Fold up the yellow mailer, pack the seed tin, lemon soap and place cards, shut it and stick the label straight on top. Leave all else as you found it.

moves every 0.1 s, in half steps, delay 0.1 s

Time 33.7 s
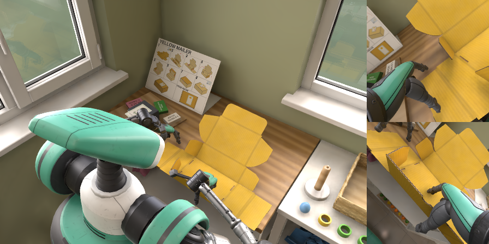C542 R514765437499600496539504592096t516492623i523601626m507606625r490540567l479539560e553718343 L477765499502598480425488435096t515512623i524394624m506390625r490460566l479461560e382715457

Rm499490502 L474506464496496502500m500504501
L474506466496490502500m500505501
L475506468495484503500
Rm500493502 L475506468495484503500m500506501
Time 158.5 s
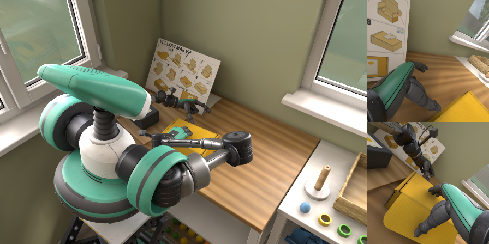C542 R489749493516596524551471581096t515483621i522606624m504606626r487607621l472604602e542685422 L517752537561553441431500428096t515512623i524394624m506394625r490460566l479461559e402724498

R492402488447500533500t500504502m500501500e510444493
R488404486460498527500t500501501m500501500e502454499 L499498498
R488432484479498512500t500499500
R490472485508500494500
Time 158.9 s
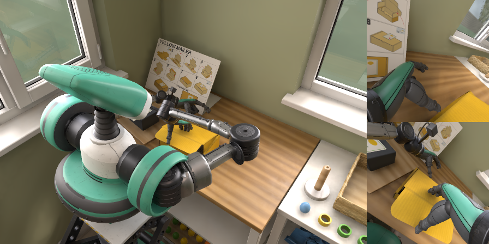C542 R487732489493599488553513584096t515489623i521604625m504606625r487607621l472604602e545675420 L517752537561553441431500428096t515512623i524394624m506394625r490460566l479461559e402725499

R492500488521500488500
hold
R499502498505500497500
hold
